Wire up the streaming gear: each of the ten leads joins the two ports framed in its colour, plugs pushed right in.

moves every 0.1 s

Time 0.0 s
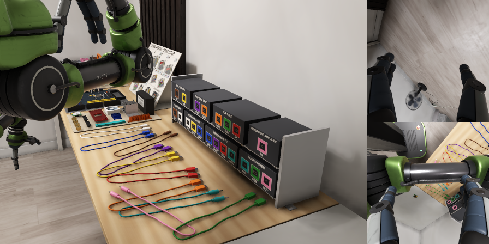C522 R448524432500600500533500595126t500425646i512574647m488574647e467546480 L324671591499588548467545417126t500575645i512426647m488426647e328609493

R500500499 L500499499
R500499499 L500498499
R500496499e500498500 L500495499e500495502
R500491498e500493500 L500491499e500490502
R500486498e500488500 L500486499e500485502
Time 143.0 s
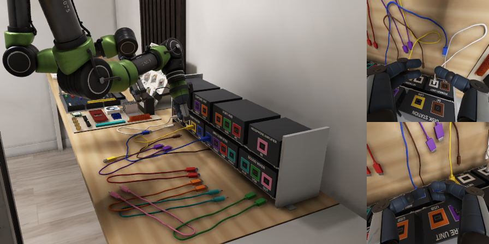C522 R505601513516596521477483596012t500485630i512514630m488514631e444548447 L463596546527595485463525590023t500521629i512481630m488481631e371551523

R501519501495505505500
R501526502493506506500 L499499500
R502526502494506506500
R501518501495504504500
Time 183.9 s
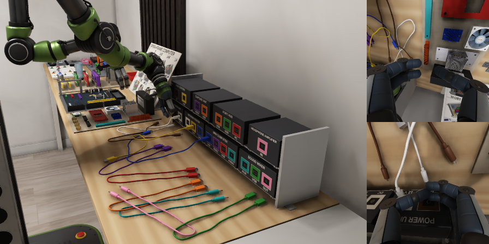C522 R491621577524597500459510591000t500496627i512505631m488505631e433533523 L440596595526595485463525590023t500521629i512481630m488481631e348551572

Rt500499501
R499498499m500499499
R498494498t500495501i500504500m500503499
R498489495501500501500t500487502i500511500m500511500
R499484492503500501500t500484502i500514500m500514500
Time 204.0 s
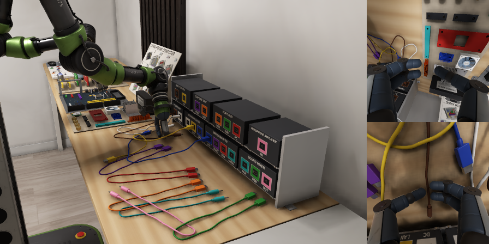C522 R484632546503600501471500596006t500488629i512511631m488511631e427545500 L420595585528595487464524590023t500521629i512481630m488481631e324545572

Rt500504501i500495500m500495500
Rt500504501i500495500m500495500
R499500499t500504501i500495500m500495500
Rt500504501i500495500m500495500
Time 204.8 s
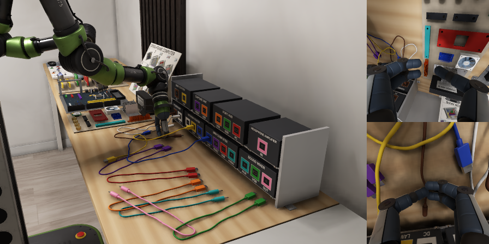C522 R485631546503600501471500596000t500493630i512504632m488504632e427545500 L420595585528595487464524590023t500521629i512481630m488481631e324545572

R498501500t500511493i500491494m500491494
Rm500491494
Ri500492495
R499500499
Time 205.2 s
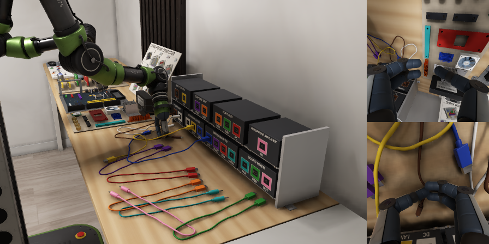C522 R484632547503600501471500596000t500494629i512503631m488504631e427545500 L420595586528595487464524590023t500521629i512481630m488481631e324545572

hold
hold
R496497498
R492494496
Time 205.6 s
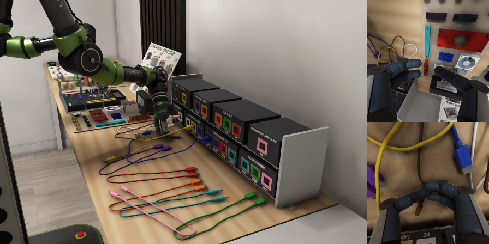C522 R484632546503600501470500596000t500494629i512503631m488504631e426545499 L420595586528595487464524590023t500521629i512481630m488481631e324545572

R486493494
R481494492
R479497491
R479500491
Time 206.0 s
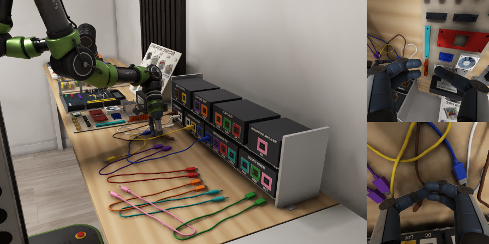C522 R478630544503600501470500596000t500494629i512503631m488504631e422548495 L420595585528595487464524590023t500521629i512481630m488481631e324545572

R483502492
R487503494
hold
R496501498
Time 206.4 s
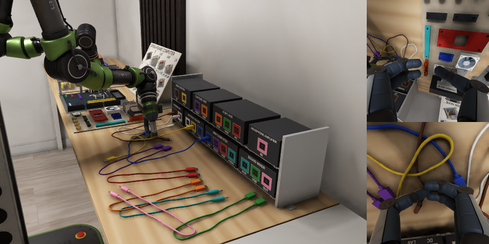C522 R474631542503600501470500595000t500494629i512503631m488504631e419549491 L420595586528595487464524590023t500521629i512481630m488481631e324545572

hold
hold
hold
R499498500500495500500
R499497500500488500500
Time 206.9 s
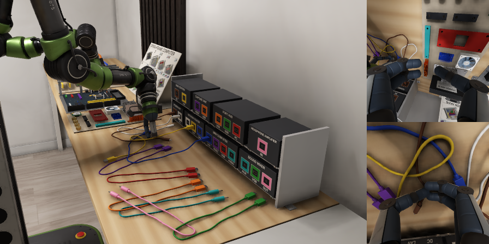C522 R474631542503600501469500595000t500494629i512503631m488504631e418549491 L420595586528595487464524590023t500521629i512481630m488481631e324545572

R499496500500480500500
R499496500500474499500
R499498501500472499500
R499501501500473499500
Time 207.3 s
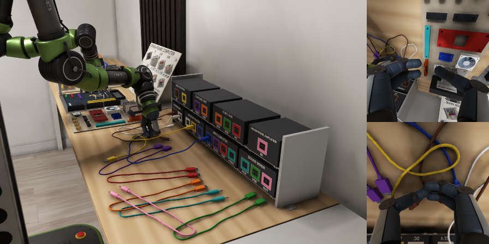C522 R473630542503600502445500583000t500494629i512503631m488504631e415550488 L420595586528595487464524590023t500521629i512481630m488481631e324545572

R499503501500477500500
R499504500500482500500
R499503499500489500500t500504496i500498497m500497497
Rt500494499i500507499m500507499
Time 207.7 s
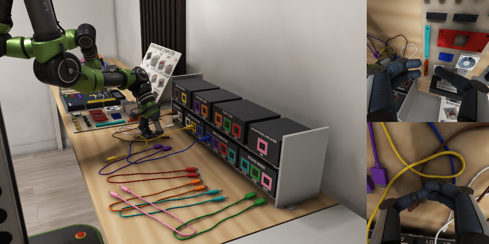C522 R473631543502600502427500569000t500494629i512503631m488504631e413550485 L420595586528595487464524590023t500521629i512481630m488481631e324545572

Rt500488500i500514499m500513499
Rt500486501i500515500m500515500
Rt500491501i500510500m500510500
Ri500504501
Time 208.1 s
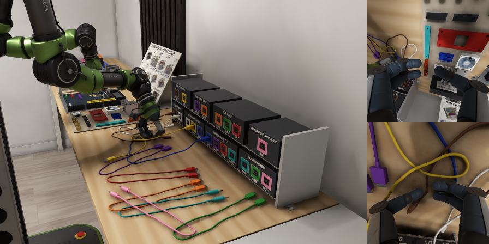C522 R473631543502600502426500568018t500482629i512517630m488517630e413550485 L420595586528595487464524590023t500521629i512481630m488481631e324545572

hold
R499498500
R499492500m500500501
R500485500500501500500
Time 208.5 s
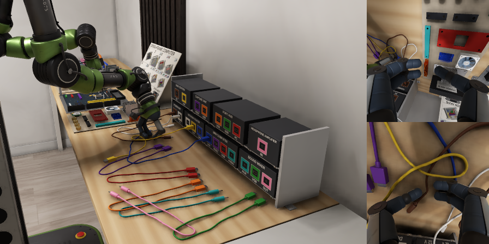C522 R473630543502600502426500568020t500481629i512518631m488518630e413550484 L420595586528595487464524590023t500521629i512481630m488481631e324545572

R503477500500507500500
R507471500500515499500
R514471502501524499500
R520475503501530499500
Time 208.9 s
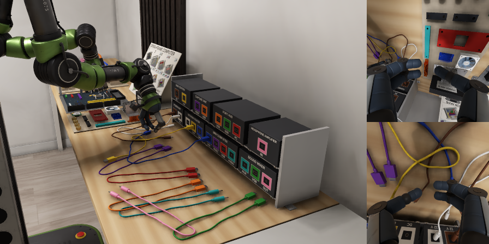C522 R475622543503600502437500578020t500481629i512518631m488518631e414550486 L420595585528595487464524590023t500521629i512481630m488481631e324545572

R523480504500531499500
R522483504500528499500
R519486503500522499500
R515488502500516499500
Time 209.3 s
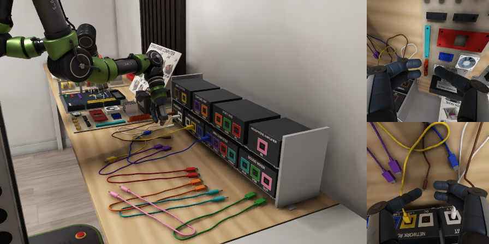C522 R482616544505600502463500593020t500481629i512518631m488518631e421548493 L420595586528595487464524590023t500521629i512481630m488481631e324545572

R509492501
hold
hold
hold
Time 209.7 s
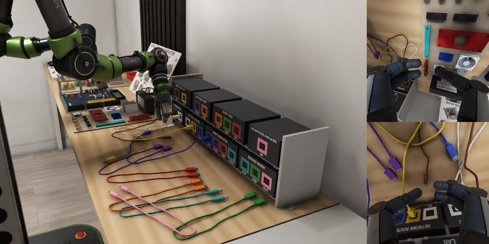C522 R486614545506600501473500596020t500481629i512518631m488518631e423547495 L420595585528595487464524590023t500521629i512481630m488481631e324545572

R502496497502505499500
R505493495505510497500
R507490493507513495500
R507490493507512495500
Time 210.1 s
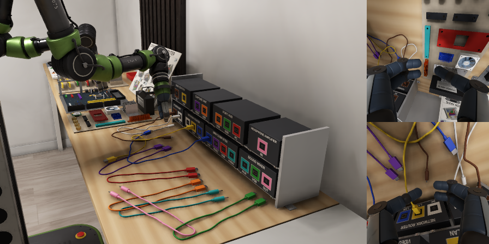C522 R488612544510599506484496599020t500481629i512518631m488518631e423548494 L420595586528595487464524590023t500521629i512481630m488481631e324545572

R505493495505509496500
hold
hold
hold
hold
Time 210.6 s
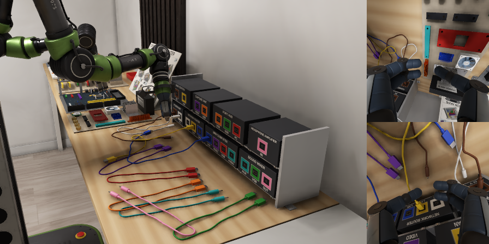C522 R489610543513599508490493599020t500481629i512518631m488518631e422548492 L420595586528595487464524590023t500521629i512481630m488481631e324545572

R499497499 L499497499
R499490499e500491500 L499491499e500491500
R499481499e500482500 L499482499e500482500
R499474500e501475500 L500475499e500475500
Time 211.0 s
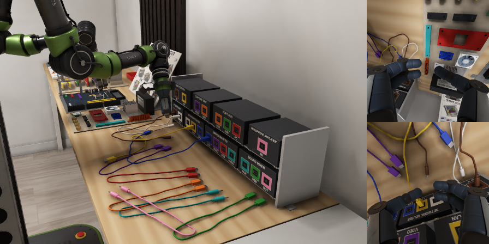C522 R489606543513599508490493599020t500481629i512518631m488518631e422546492 L420591585528595487464524590023t500521629i512481630m488481631e324542572

R499473500e501473500 L499473499e500474500
R499476499e501475501 L499476499e500475500
R500484499e501482500 L499484500e500482500
hold
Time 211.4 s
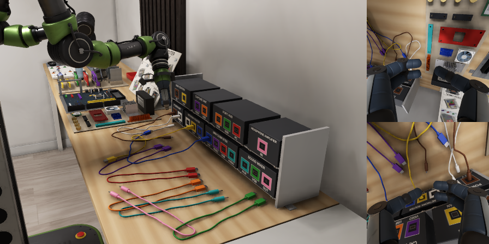C522 R489599543513599508490493599020t500481629i512518631m488518631e422537492 L419584585528595487464523590023t500521629i512481630m488481631e324534572

hold
hold
hold
R499506500499501501500
R498514501498502502500
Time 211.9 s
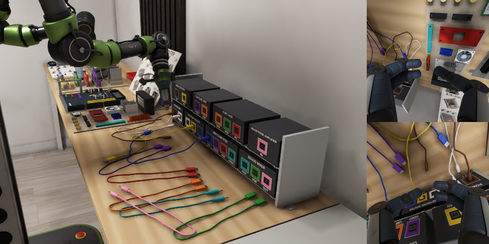C522 R489600543512599508490493599020t500481629i512518631m488518631e422537492 L420584586528595487464524590023t500521629i512481630m488481631e324533572

R499522502496503504500
R499526503495504506500
R500525503495504505500
R499520502496504504500
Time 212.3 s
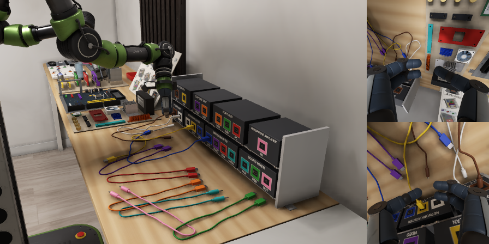C522 R489609544506600502495499600020t500481629i512518631m488518631e427534497 L420584586528595487464524590023t500521629i512481630m488481631e324533572

R499512501
hold
hold
hold
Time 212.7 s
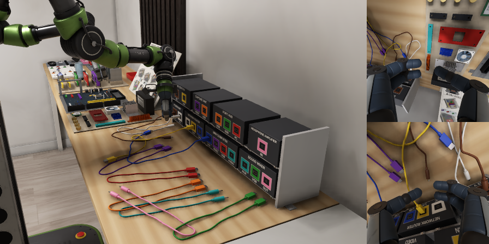C522 R489611544505600500496500600020t500481629i512518631m488518631e429533500 L419584586528595487464524590023t500521629i512481630m488481631e324533572

hold
hold
R499506499
R497514499500499500500
R496525498500498500500
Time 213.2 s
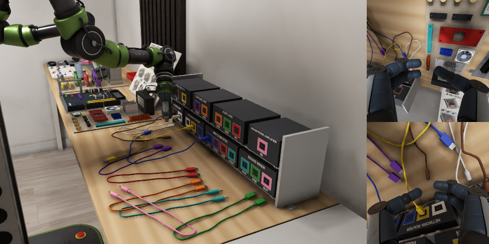C522 R488613544505600500496500600020t500481629i512518631m488518631e429533500 L420584586528595487464524590023t500521629i512481630m488481631e324533572

R496532498500497500500
R498536499500497500500
R499536499
R499531500
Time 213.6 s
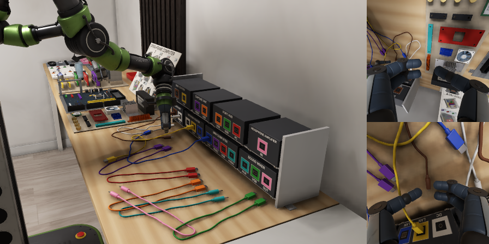C522 R488625544505600500493500600020t500481629i512518631m488518631e432531504 L419584586528595487464524590023t500521629i512481630m488481631e324533572

R499525499
R499517499
R499511499
hold
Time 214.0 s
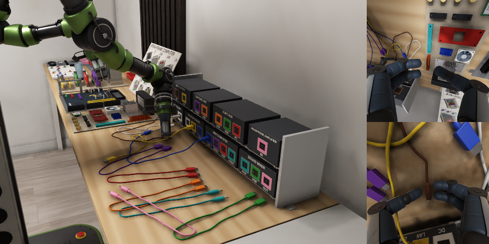C522 R488632544505600500493500600020t500481629i512518631m488518631e436528508 L420584586528595487464524590023t500521629i512481630m488481631e324533572

Ri500501500
R499503499501499500500
Rt500499502
hold
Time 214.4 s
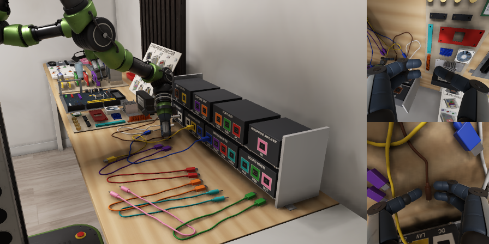C522 R488632544505600500492500600020t500481628i512518630m488518631e436528508 L419584586528595487464524590023t500521629i512481630m488481631e324533572

hold
Rt500503502i500496501m500495500
R499501500
Rt500503501i500495500m500495499
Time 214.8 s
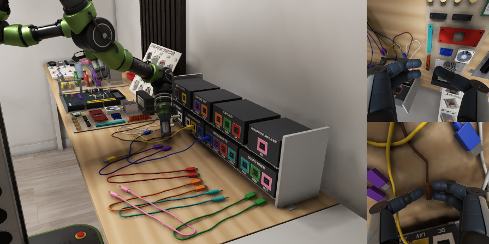C522 R488632544505600500492500600014t500483629i512515631m488514631e436529507 L419584586528595487464524590023t500521629i512481630m488481631e324533572

R499501500t500504501i500495500m500494500
Rt500504501i500495500m500495500
R499500500t500504501i500495500m500495500
Rt500498501i500495500m500500499
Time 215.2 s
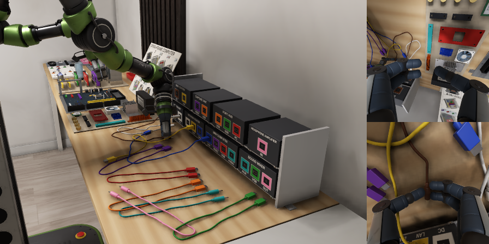C522 R488632544505600501492500600007t500486629i512511631m488510631e435529507 L420584586528595487464524590023t500521629i512481630m488481631e324533572

Rt500502499i500498499m500497498
R499501499t500507496i500494496m500493496
Rt500512493i500492494m500490495
Rt500512493i500491495
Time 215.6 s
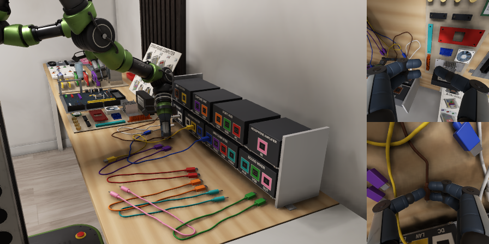C522 R488632544505600501492500600005t500487628i512510630m488509630e435529507 L420584586528595487464524590023t500521629i512481630m488481631e324533572

hold
hold
R499495499500500499500
R499489500500500497500m500491495
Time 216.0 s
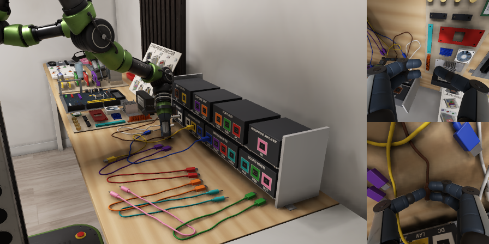C522 R488631544506600501492500600004t500488627i512510630m488509630e435529507 L420584586528595487464524590023t500521629i512481630m488481631e324533572

R498479501501499490500t500508496i500493496m500492496
R497470502502497482500t500506497i500494497m500493497
R495462506504494477500
R493457511505491476500t500508496i500493496m500492496
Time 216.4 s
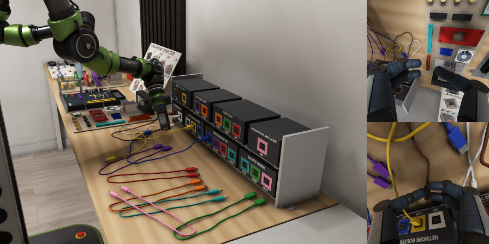C522 R487623545522598503489499599004t500488628i512510630m488509631e424535498 L420584586528595487464524590023t500521629i512481630m488481631e324533572

R488459520505488482500t500509494i500492495
R485464528505485491500t500511494i500491495m500491495
R483471535503483502500
R483474538501482510500t500510494
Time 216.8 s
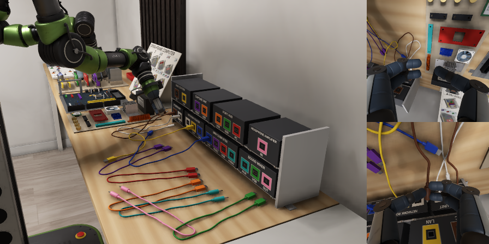C522 R482609555532594514470496595004t500489628i512510631m488509631e416538491 L419584586528595487464524590023t500521629i512481630m488481631e324533572

R488470536498483514500
R495466531497484515500
R505466525496487516500
R513471520495490515500
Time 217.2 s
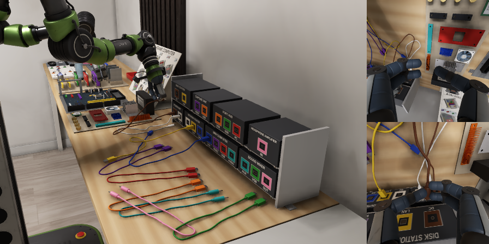C522 R481599566512598514455492589003t500490627i512510631m488509631e421535499 L420584586528595487464524590023t500521629i512481630m488481631e324533572

R517483514496493511500
R517494510
R511501505
hold
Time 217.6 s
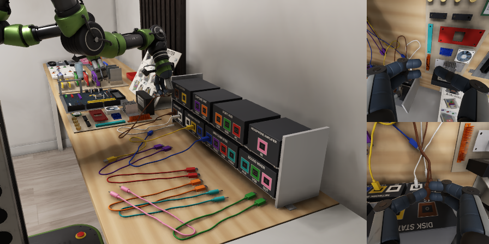C522 R486596570504599512451492587003t500490627i512510631m488509631e427531507 L420584586528595487464524590023t500521629i512481630m488481631e324533572

hold
R500499499
hold
hold
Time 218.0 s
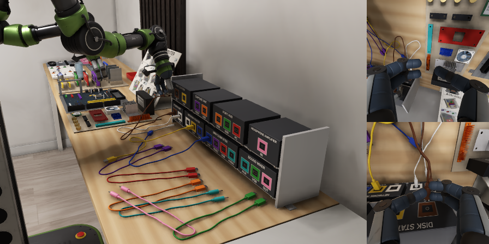C522 R486596570504599512451492587003t500490627i512510631m488509631e428531507 L419584586528595487464524590023t500521629i512481630m488481631e324533572

R503498500501499499500
R505497501502498498500
R507497501502497497500
R508498502501497497500
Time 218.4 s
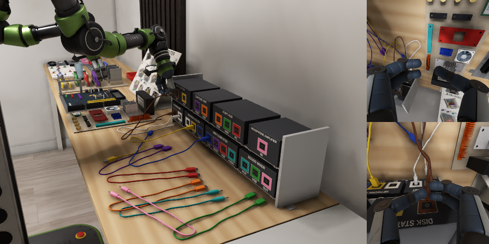C522 R488596571506599514449491586003t500490627i512510631m488509631e428531506 L420584586528595487464524590023t500521629i512481630m488481631e324533572

R508498502501498498500
R507499502
R506499502
R505500502
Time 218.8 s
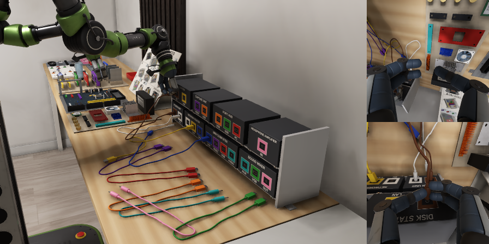C522 R491596572507599514448491585003t500490627i512510631m488509631e429531507 L420584586528595487464524590023t500521629i512481630m488481631e324533572

R505499502
R505499501
R506499502
R506499502
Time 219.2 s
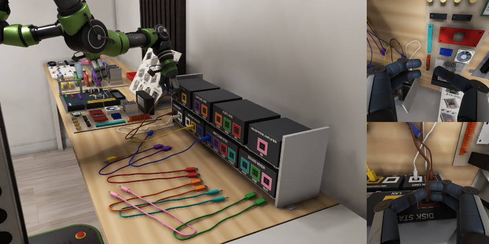C522 R492596572507599514448491585002t500490627i512510631m488509631e430530508 L419584586528595487464524590023t500521629i512481630m488481631e324533572

R506499503
hold
L501500499
hold
hold
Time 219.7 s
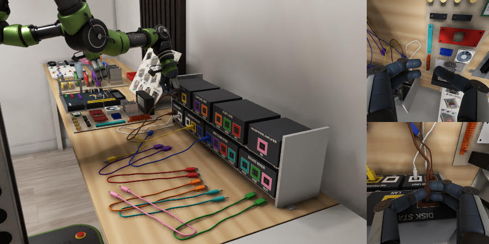C522 R492596572507599514448491585002t500490627i512510631m488509631e430530509 L419584585528595487464524590023t500521629i512481630m488481631e324533572

hold
hold
R506498502
R507498503t500513492i500487492m500486492
